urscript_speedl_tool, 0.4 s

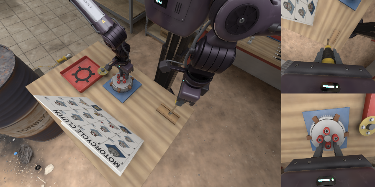R -72 615 449, 0 100 0, -76 0 65, 33. L 158 397 196, 1 100 0, 35 0 93, 29. Base. Camera 1539, 4 88 47, 100 -4 0

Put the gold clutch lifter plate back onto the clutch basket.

speedl(in_tool([0.001, 0.000, -0.033, 0.00, 0.00, 0.00]), a=5) # right
rq_move(179) # right
speedl(in_tool([0.000, 0.000, 0.000, 0.00, 0.00, 0.00]), a=5) # left
rq_move(254) # left
set_base([0.000, 0.000, 0.000])
